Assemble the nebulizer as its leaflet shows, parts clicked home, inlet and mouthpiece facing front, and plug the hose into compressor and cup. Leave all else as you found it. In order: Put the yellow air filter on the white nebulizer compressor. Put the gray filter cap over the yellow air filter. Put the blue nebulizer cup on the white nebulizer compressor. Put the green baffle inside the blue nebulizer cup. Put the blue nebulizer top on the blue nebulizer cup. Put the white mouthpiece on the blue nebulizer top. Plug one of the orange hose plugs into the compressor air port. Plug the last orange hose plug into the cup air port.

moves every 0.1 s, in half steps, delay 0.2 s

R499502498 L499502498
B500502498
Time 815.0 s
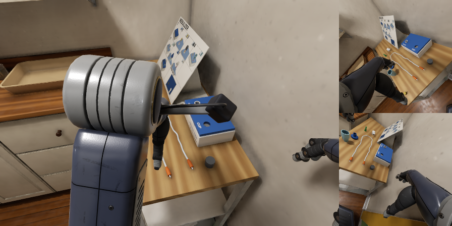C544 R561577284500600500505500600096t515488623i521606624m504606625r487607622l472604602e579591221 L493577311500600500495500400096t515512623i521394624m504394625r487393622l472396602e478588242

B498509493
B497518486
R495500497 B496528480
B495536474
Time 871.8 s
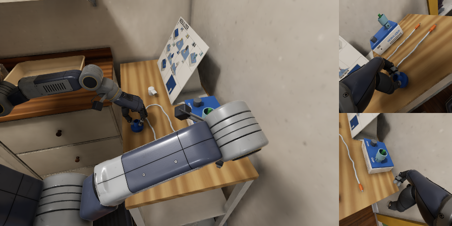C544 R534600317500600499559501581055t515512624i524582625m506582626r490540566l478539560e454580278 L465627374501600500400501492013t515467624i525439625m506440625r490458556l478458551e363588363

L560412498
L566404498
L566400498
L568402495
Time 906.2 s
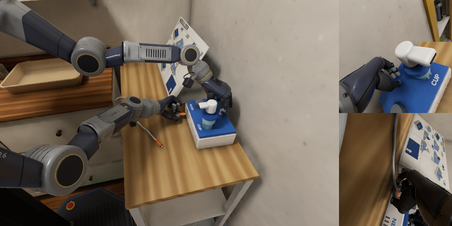C544 R510634387582556489513500599000t518539604i523549606m506544567r490540559l479540554e442580297 L544616374510599497407510534010t515465625i524440626m506440625r490460566l479461560e440562377

R507506502t501503500i499497499r500501498
R507508502m500501498l500501499 Lt498517502
Ri501496498r500502499
Rm500501499
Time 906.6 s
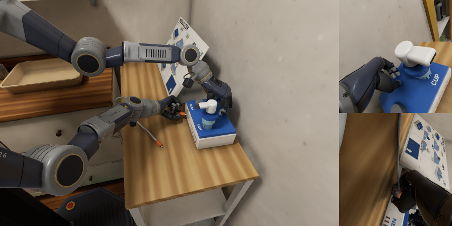C544 R511634387582556489513500599000t517539605i519550607m507544564r490541557l478541552e442580297 L544616374510599497407510534010t515465624i524440626m506440625r490460566l479461560e440562377

Rt501504499
Rr499501500
L483540499
Ri500495497 L483522499t499519502i500497500m500497500
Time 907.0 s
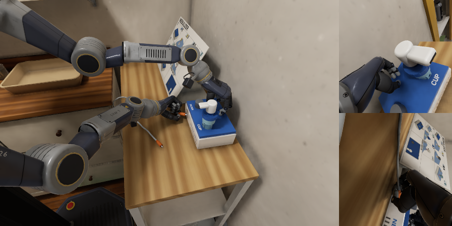C544 R511635387582556489513500599000t517540605i520550607m507545563r490543556l478542551e442580297 L544616374510599497407510534010t515466624i524440626m506440625r490460566l479461560e440562377

R499502496501504502500 L482500502t500530501i500489500m500489500
R493500490501508504500 L478478505t501536500i500486500m500486500
R484498482502514508500 L460460519500492500500t501528498
R481498479502520512500 L434450538500482500500t500498500
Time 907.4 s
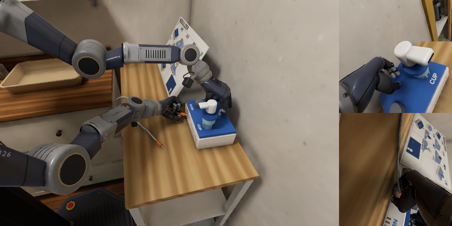C544 R511635386581557488515500599000t517540605i519550608m507545563r490543556l478542551e441581297 L542615375507600497407508535034t514483625i524434626m506434625r490460566l479461560e437565377

R483498480502524514500t501505498i501494496 L413452549501474504500t501486500
R484500482504524513500t502506497i502493495 L406450555500468506500t500482501
R489500487503518510500t502507497i502492495 L431464541499476504500t500489500
Rt502508496i502491494 L469486516501490502500
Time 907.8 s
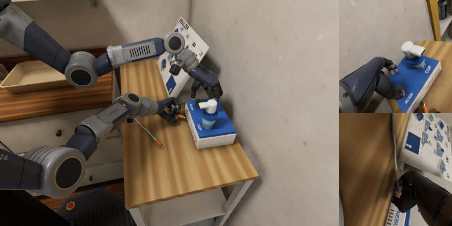C544 R507634382573564477530500595000t517540605i519550608m507545563r490543556l478542551e439582297 L527604383507600499402507521047t516488625i524426626m506426625r490460566l479461560e424577378

R499502498500502500500t502510495i502490493
hold
L498502501501500502500
Rt502510495
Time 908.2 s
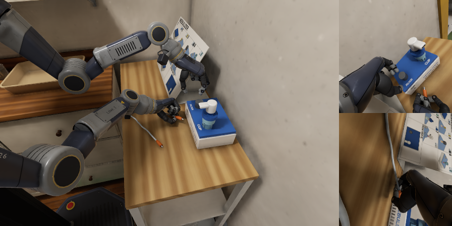C544 R507635381570567474535500594000t517540605i520549608m507545563r490543556l478542551e439581297 L521601387506600499401506513040t515481625i524426626m506426625r490460566l479461560e422578378

hold
hold
hold
R494502494501504502500 L483490507500496500500
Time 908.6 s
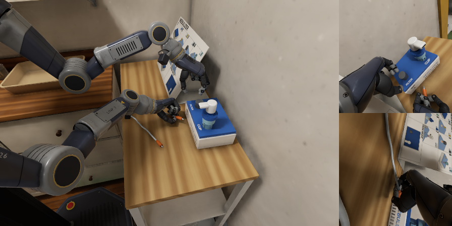C544 R506635381570567474535500594000t517540605i520549608m507545563r490543556l478542551e439581297 L521601387505600499401505513040t515481625i524426626m506426625r490460566l479461560e422578378

R488502489502510506500 L464480520500492500500
R483502487504514507500 L445468532501484502500
R483502487505518509500 L431460541501476502500
R484502484506522511500 L423454548501468502500
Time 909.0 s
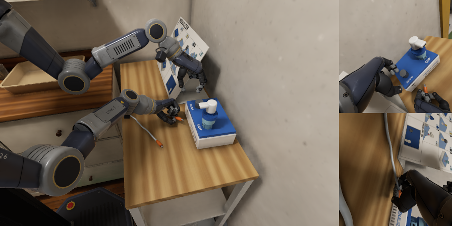C544 R505635379567569471540500592000t517540605i520549608m507545563r490543556l478542551e438582297 L516598390505600500400505508040t515481625i524426626m506426625r490460566l479461560e418580378

R485500486506524511500 L418450552499462504500
R485502486506524511500 L414448553500460506500
R485502486507522510500 L414450553500462506500
R484504484507522510500 L421454548499466504500
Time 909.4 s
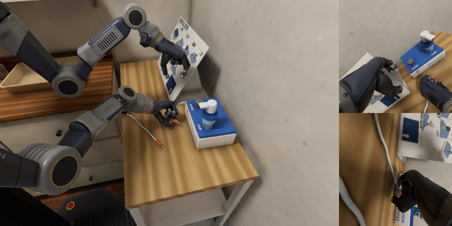C544 R501635376556575464554500584000t517540605i520549608m507545563r490543556l478542551e437581298 L499587401503600501401503483040t515481625i524426626m506426625r490460566l479461560e413583378

R486508483507520508500 L432458543499472504500
R490512489504512505500 L447468532499482503500
R494514496501506502500 L463478522499490503500
R497510499t501503499i500498496m500500503r500499502l500499501 L480490511
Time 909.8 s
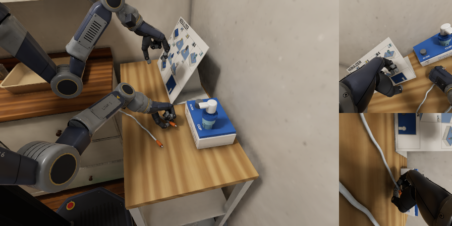C544 R498636373545580461566500575000t517540605i520549608m507545563r490543556l478542551e436582299 L483578411501600500408501461040t515481625i524426626m506426625r490460566l479461560e412583380

R500504500t499490501i498514500m500499506r500499503l501497503 L492498502
Rt499480502i497521500m500499510r500498508l501498507
Ri497523501r500498507
Rt500486501l500500505
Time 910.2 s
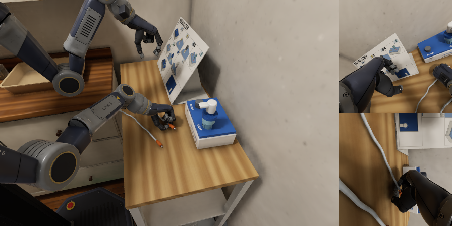C544 R498638372544581460567500574000t516537605i519556607m507544567r490542558l478540553e436581299 L479575413500600500409500459040t515481625i524426626m506426625r490460566l479461560e412583380

Rt500494499i499508499m500500502r500499503l500500502
Ri499504499m499500502
Ri500503499m499500502
hold
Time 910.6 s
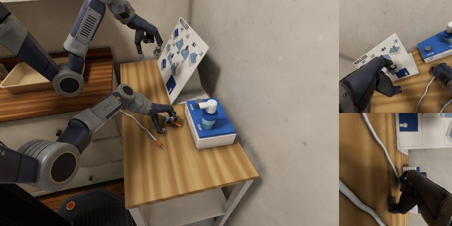C544 R498638372544581460567500574025t516519607i516575608m507544573r490540565l478539559e436581299 L479575413500600500409500459040t515481625i524426626m506426625r490460566l479461560e412583380

Rm500500501
Ri499500500
hold
Ri499499500
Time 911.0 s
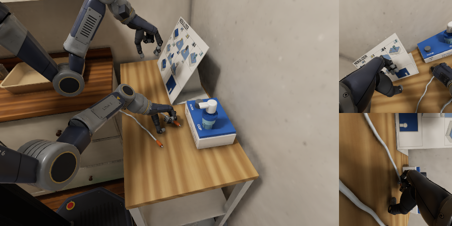C544 R498638373544581460567500574027t516519606i516577607m506544575r490540566l478539559e436581299 L479575413500600500409500459040t515481625i524426626m506426625r490460566l479461560e412583380

Ri500498500
R497500497m500499499
R495498497 L499500496
R495498497i500499499
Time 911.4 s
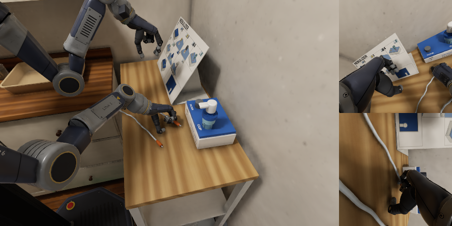C544 R498638372544581460567500574027t516519606i516577608m506544575r490540566l478539559e436581299 L479575413500600500409500459040t515481625i524426626m506426625r490460566l479461560e412583380

Ri500499499
hold
Rm500501500 L497502499
hold
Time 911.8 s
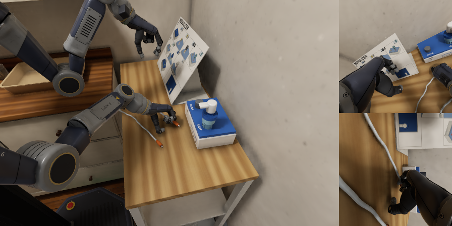C544 R497637372544581460567500574026t516519606i516575607m506543574r490540566l478539559e435582299 L480575413500600500409500459040t515481625i524426626m506426625r490460566l479461560e412583380

hold
R493500492
R487498485
R484498484
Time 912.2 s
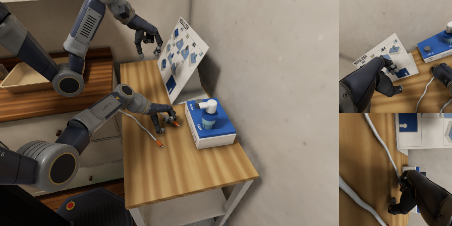C544 R497637372544581460567500574026t516519606i516575607m506544574r490540566l478539559e435582298 L479576413500600500409500459040t515481625i524426626m506426625r490460566l479461560e412583380

R485496486t500496502i499503501
R487494487t499491510i498513514
R493492490t500488516i499517518
R496490495t500490514i500512514
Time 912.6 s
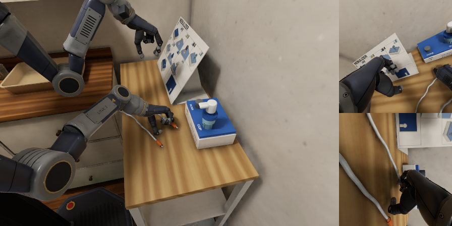C544 R494636369544581460567500574029t516517607i516577608m506544574r490540566l478539559e433584295 L479576413500600500409500459040t515481625i524426626m506426625r490460566l479461560e412583380

R497490499t500496506i501500501
R497494499t499497503i500498501
Rt502498502
hold
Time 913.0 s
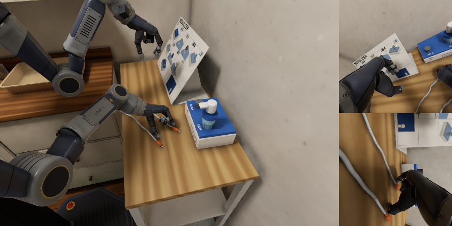C544 R494634368544581460567500574045t516506622i515589624m506544574r490540566l478539559e433584294 L479576413500600500409500459040t515481625i524426626m506426625r490460566l479461560e412583380

Rt500499500
Rt498499500
hold
hold
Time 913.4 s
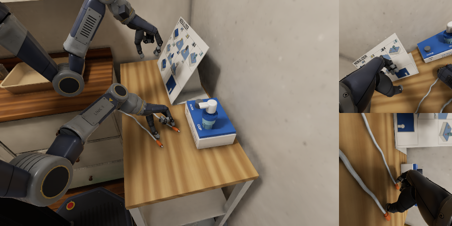C544 R494634368544581460567500574049t515503624i515591626m506544574r490540566l478539559e433584294 L479576413500600500409500459040t515481625i524426626m506426625r490460566l479461560e412583380

Lt500503500i499496501m500503498
Lt500512501i497486502m499516489
Lt500523500i496476500m499527471
Lt500527498i495474497m500525461
Lt500521497i494482496m501515465
Lm501505477
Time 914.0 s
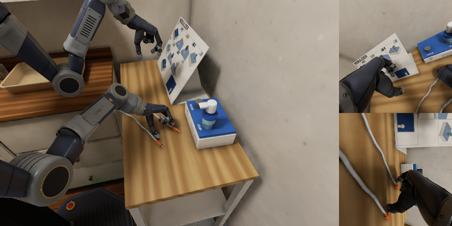C544 R494634368544581460567500574049t515503624i515591626m506544574r490540566l478539559e433584294 L479576413500600500409500459053t515496626i521408627m505448606r490460566l479461560e412583380

Lm500501490
Lm500500495
hold
hold
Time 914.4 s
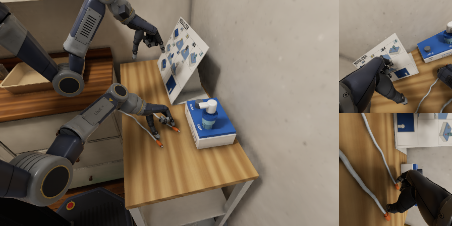C544 R494634368544581460567500574049t515503624i515591626m506544574r490540566l478539559e433584294 L479576413500600500409500459072t515512623i516395624m506456575r490460566l479461560e412583380

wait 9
R499498498 L501502496t500498501i499502501
R503480501 L508514480497496499500t500485502i499515502
R508460499503498501500t500502499i500498497 L517528463495494497500t500483500i499518498
R517442480513490500500t501507493i501489484 L528542445490488495500i500514497
R523432455525484498500t501512484i501489482 L536554430484480490500t500492494i500510488
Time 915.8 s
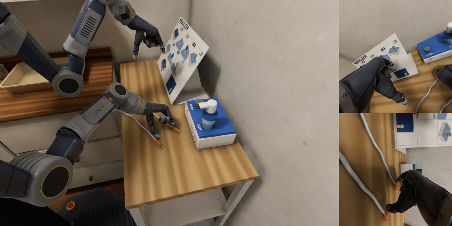C544 R494631369544581460567500574049t515503624i515590626m506544574r490540566l478539559e433584293 L481577410500600498410500457060t515505625i515403626m506456575r490460566l479461560e411584378

R527428439533478498500t500510484i501490486 L540558422481476487500t501491488i502511485
R530428436537472497500t500509488i501491495 L540558422481474487500t501490484i502510487
R534434441539472498500t501511495i501489499 L536554430483476487500t501490487i502509493
R538442448539474498500i501488500 L532552435483478487500t501488493i501509498
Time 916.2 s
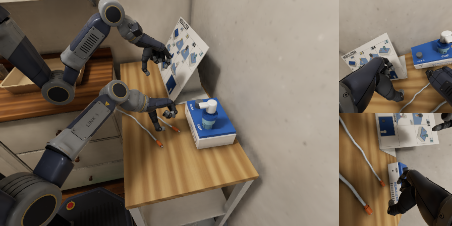C544 R500616360548586483556485581030t516515609i516577608m506544574r490540566l478539559e426590276 L490589395508599487417500444035t516489616i516422612m506456575r490460566l479461560e404587371

R541450457535474499500t501510499i501488500 L529548440485480486500t501490498i500505500
R543458465534476502500t501507500i501495500 L527542445487484487500t500496499i500505500
R545462471534476502500i501495500 L526540450491486490500i500503500
R550466473535476504500t500506500i500497500 L523534455493488492500t500501500
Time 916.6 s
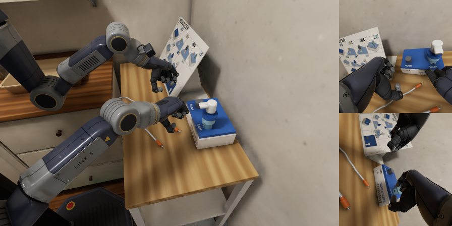C544 R508604351548586517540462583012t517527606i518563608m506544574r490540566l478539559e420591269 L497599381520595478427500432018t517476607i517430608m506456575r490460566l479461560e398589368

R558468477535474505500t500502500i500499500 L517528463494492494500t500499500
R563466480537472505500t500499499i501495498m500500499r500500499 L512522473497496497500t500496500
R573462479542470507500t500501500i500499500m500499500r500501500 L506512487499498498500t500499500i500502500
R582460482545468509500t500501500i500499500 L501504496t500495499i501506498m500500498r500499498l500500498
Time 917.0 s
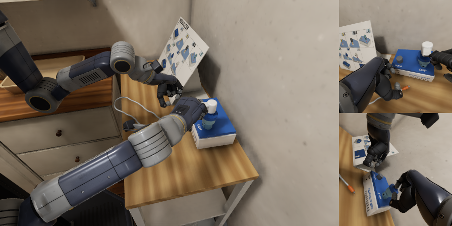C544 R520596346540579546526442577005t517532607i518560608m506544574r490540566l478539559e429590272 L503606372527593475432500426017t517476606i517433608m506457575r490460566l479461560e398589367

R581462497540472508500t500505498i500497498m500500499r500500499l501500499 Lt500499499i500502499m500500499r500500499l500500499
R572468515535474510500t500503500i500501500m500501500r500500501l501500501 Lt501498500i500499500m500500501r500500501
R554480544528478510500t500502499i500497499r500499500l501500500 Lm500500501r500500501l500500501
R537492568521484508500t500500501i500502501m500500501r500500501l500500501
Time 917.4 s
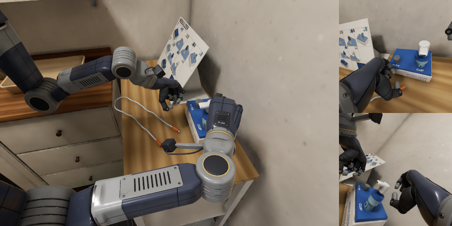C544 R537588346522563575515422561001t517534605i519557607m506543573r490540565l479539559e454581277 L503607371528593475433500426011t517473606i518436607m506457573r490460565l479461559e397589367

R520502569512492505500t500501500i500498500
R511504553t500500501i500502501
R501504529
R499504509
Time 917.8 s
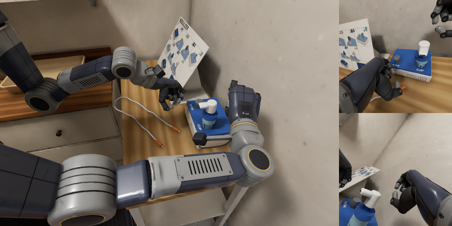C544 R544585359511552585513415551000t517536606i519557607m506543574r490540566l479539560e466570284 L503607371528593475433500426012t518472606i517434608m506457574r490460566l478461560e397589367

R498504501
hold
hold
hold
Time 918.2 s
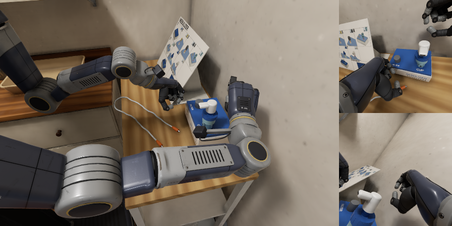C544 R545585361511552584514415551001t517535606i519559608m506543574r490540566l479539560e467570285 L503607371528593475433500426012t518472606i517434608m506457574r490460566l478461560e397589367

R497504499 L497502499
R497512499e501512502 L497512499e502512499
R497526499e501528502 L498528501e502528499
R498542501e503538501 L498544501e500540500
R498552501e504538501 L500552500e498542501
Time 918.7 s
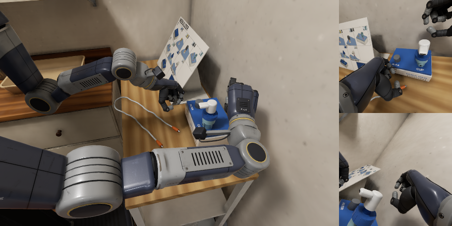C544 R544588361511552584514415551001t517535606i519559608m506543574r490540566l479539560e466572285 L503610371528593475433500426012t518472606i517434608m506457574r490460566l478461560e397592367

R497550499e504538501 L500550500e498542501
R499542498e502538499 L497542499e500540500
R497540499e502538499 L497540499e500540500
R497538499e500538500 L497538499e502538499
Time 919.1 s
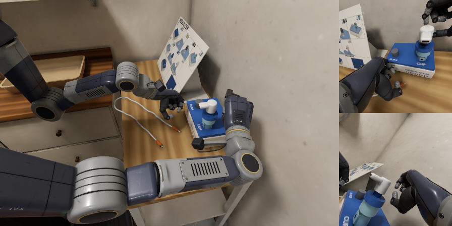C544 R545599361511552584514415551001t517535606i519559608m506543574r490540566l479539560e467581285 L503620371528593475433500426012t518472606i517434608m506457574r490460566l478461560e397601367

R498540501e500538500 L498538501e502538499
R498540501e503538501 L498540501e502540499
R498534501e500540500 L500534500e504540501
R497520499e497536499 L499520498e506532500
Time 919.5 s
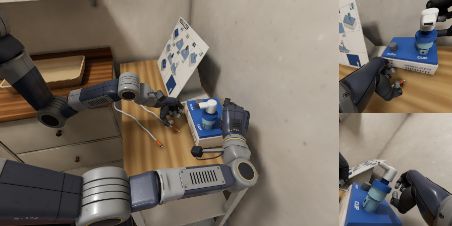C544 R545607361511552584514415551001t517535606i519559608m506543574r490540566l479539560e467589285 L503629371528593475433500426012t518472606i517434608m506457574r490460566l478461560e397610367

L497506499
hold
L498502501
hold
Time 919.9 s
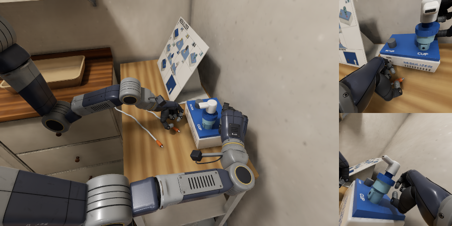C544 R545610361511553584514415551001t517535606i519559608m506543574r490540566l479539560e466594285 L503631371528593475433500426012t518472606i517434608m506457574r490460566l478461560e398614367

hold
R498510501
R498526501
R498532501
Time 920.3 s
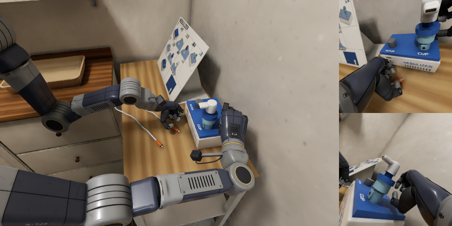C544 R544611361511552584514415551001t517535606i519559608m506543574r490540566l479539560e466594285 L503631371528593475433500426012t518472606i517434608m506457574r490460566l478461560e398614367

R499526498
R497518499
R496516501t499495502
hold
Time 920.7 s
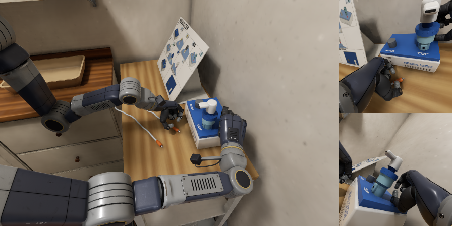C544 R545614361511552585514415551000t518540605i519559608m506543574r490540566l479539560e468592285 L503631371528593475433500426012t518472606i517434608m506457574r490460566l478461560e398613367

Rt499492503
Rt498491503
R497508503t498490504 L498512501
R496498501t498489504 L498530501
R499488504498500501500 L501540502
